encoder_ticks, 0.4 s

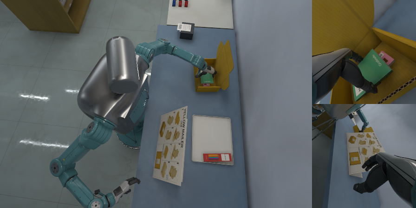R joints -42 44 54 115 118 -72 -95, 297 -422 907, 44 17 -88, 29 90 32, 58, tips 15 10 124, 21 83 125, 4 83 125. L joints 4 52 2 109 25 -72 39, 457 483 821, -4 10 -99, -91 -41 -1, 91, tips 14 5 125, 21 -102 125, 4 -101 125. Torso joints 278. Base. Camera 397 -254 1920, -17 31 -93, 91 41 -3
1571,2550,2658,3358,3390,1223,962,58,15,10,124,21,83,125,4,83,125,2093,2644,2068,3290,2337,1226,2487,91,14,5,125,21,-102,125,4,-101,125,278,0,0,2048

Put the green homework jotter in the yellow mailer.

1571,2551,2658,3359,3389,1225,964,58,15,10,124,21,83,125,4,83,125,2092,2638,2061,3280,2332,1235,2486,76,16,-14,127,20,-87,128,4,-97,126,277,0,0,2048
